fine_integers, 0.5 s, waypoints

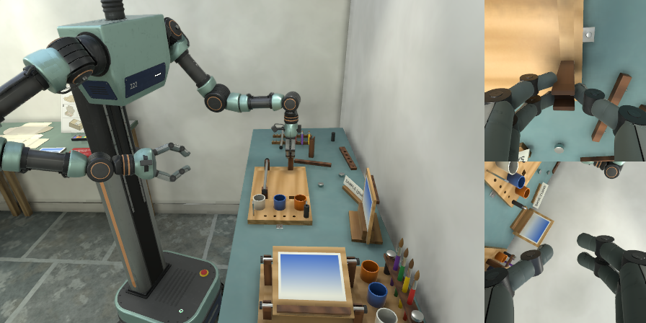R 346 -181 310, 70 69 -19, -23 47 85, 26, tips 0 -22 146, 12 21 147, -12 21 147. L 551 333 102, 1 -3 -100, -17 98 -3, 14, tips 0 15 144, 12 -17 146, -12 -15 146. Base. Camera 843 -909 767, -34 81 -48, 93 36 -6
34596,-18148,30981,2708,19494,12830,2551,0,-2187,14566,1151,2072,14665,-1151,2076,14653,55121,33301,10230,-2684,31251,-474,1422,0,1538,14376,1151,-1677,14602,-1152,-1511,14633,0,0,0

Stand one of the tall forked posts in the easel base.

34474,-18161,31008,2691,19480,12824,2591,0,-2198,14600,1151,2103,14674,-1151,2107,14661,54649,33724,10057,-2694,31256,-443,14,0,-1431,12700,1151,919,13407,-1151,1186,13253,6,-10,1
